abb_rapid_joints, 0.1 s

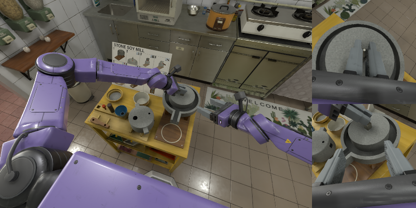R joints 104 70 60 133 40 20 36, 479 -96 258, 55 68 -49, 78 -63 0, 70. L joints 98 39 64 100 79 19 4, 587 19 202, 44 -65 -62, -84 -54 -2, 12. Torso joints 821. Base. Head 18 56. Camera 118 22 725, 53 17 -83, 31 -95 0
T_ROB_R: MoveAbsJ [104.1,70.2,60.1,133.3,40.5,20.4,35.8], vmax, fine, tool0;
T_ROB_R: g_MoveTo 70.2;
T_ROB_L: MoveAbsJ [97.7,38.7,63.8,99.8,79.2,19.0,3.8], vmax, fine, tool0;
T_ROB_L: g_MoveTo 12.1;
Set_torso [821.1];
Set_base [0.0,0.0,0.0];
Set_head [18.1,55.9];

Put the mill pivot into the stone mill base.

T_ROB_L: MoveAbsJ [96.4,38.3,63.5,99.0,77.9,17.8,4.8], vmax, fine, tool0;
T_ROB_L: g_MoveTo 0.0;
Set_base [0.2,0.0,0.0];
Set_head [18.0,55.9];
